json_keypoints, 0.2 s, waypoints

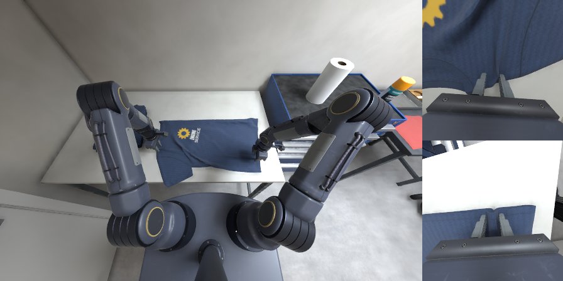R 408 -268 834, 0 0 -100, -99 12 0, 28. L 475 326 834, 0 0 -100, -99 13 0, 28. Base. Head 0 57. Camera 42 0 1588, 54 0 -84, 0 -100 0
{"right": {"points": [407.2, -267.3, 954.4, 431.6, -270.6, 834.5, 383.7, -264.7, 834.4]}, "left": {"points": [474.9, 326.5, 954.4, 451.4, 329.2, 834.3, 499.2, 323.0, 834.5]}, "base": [0.0, 0.0, 0.000], "head": [0.000, 0.999]}

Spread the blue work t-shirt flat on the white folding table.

{"right": {"points": [406.3, -267.6, 951.5, 427.1, -270.4, 831.5, 386.2, -265.1, 831.4]}, "left": {"points": [475.1, 326.7, 952.5, 454.1, 329.0, 832.5, 495.4, 323.7, 832.4]}, "base": [-0.2, -0.7, 0.000]}
